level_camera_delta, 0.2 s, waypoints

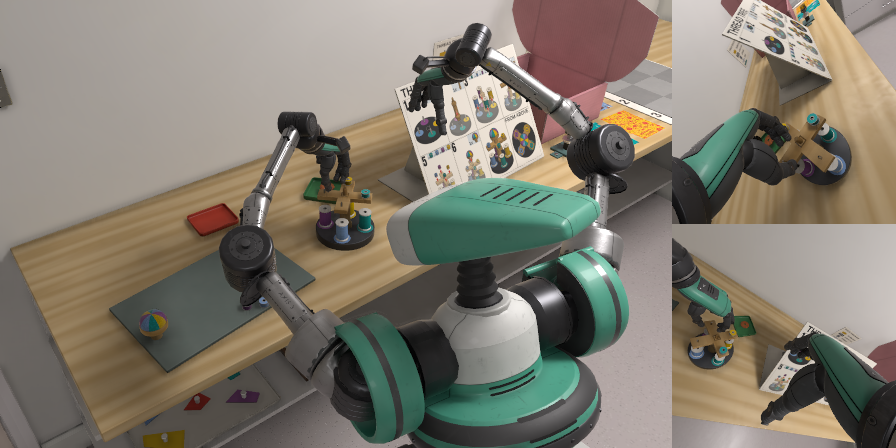R 193 637 1211, 0 100 0, -43 0 91, 96, tips 15 -12 123, 21 106 124, 4 106 125, -13 107 122, -28 104 102. L -10 807 1221, 1 100 1, -57 1 -82, 29, tips 15 -25 124, 24 -69 125, 6 -69 125, -10 -40 65, -22 -39 60. Base. Camera 960, 0 61 80, 100 1 0

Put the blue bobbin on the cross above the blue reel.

R500500500 L473505454499504501501t500501500i500500500m500500500r500500500l500500500 B500500500
